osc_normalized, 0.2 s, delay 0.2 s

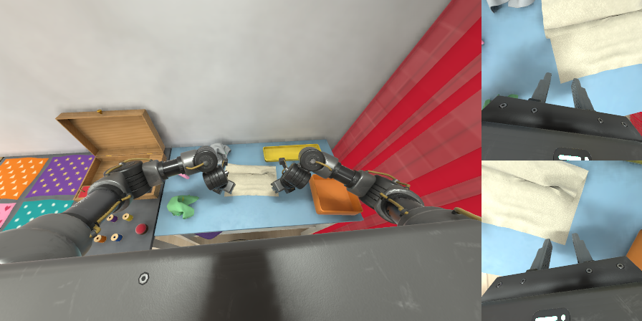R 419 -213 77, 25 7 -97, 38 -92 3, 40. L 438 43 78, 25 -9 -96, -51 -86 -6, 40. Base. Head -5 57. Camera 120 -6 789, 54 -5 -84, -9 -100 0

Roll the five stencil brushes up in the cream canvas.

[-0.026, 0.012, -0.056, -0.004, 0.101, -0.185, 0.27, -0.022, -0.022, -0.056, 0.009, 0.100, 0.177, 0.32, 0.000, 0.000, 0.000, 0.000, 0.000]
